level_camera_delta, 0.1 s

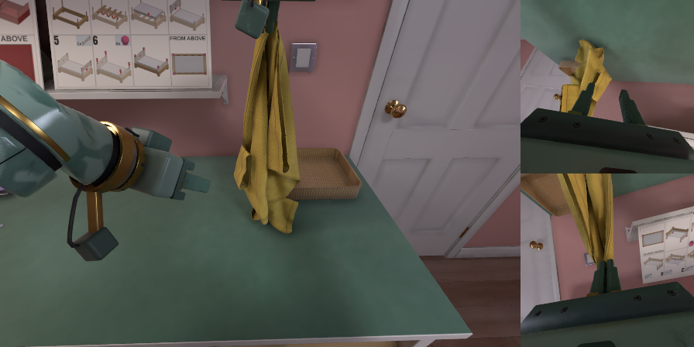R 8 3 397, -2 54 84, -100 -1 -2, 3. L -115 212 274, 28 71 65, -92 1 39, 45. Base. Head 0 36. Camera 479, 0 58 81, 100 0 0

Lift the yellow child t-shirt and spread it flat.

R493498501500508500499 L525496497503498499500 B500500500 E500501
